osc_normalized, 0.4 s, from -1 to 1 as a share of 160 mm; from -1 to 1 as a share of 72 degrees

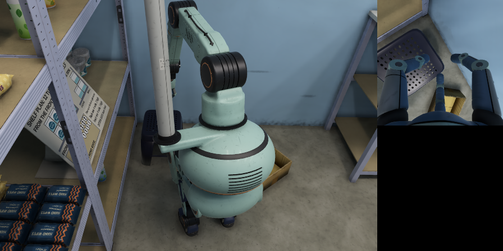R 606 56 366, 42 4 -91, 20 -98 5, 50, tips 0 -33 147, 29 16 147, -28 17 147. Base. Camera -805 363 1393, 71 -23 -66, -29 -96 2

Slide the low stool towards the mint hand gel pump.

[0.000, 0.000, 0.000, 0.000, 0.000, 0.000, 0.30, 0.000, 0.000, 0.000, 0.000, 0.000, 0.000, 0.000, 0.000, 0.000, 0.359, -0.032, -0.001]
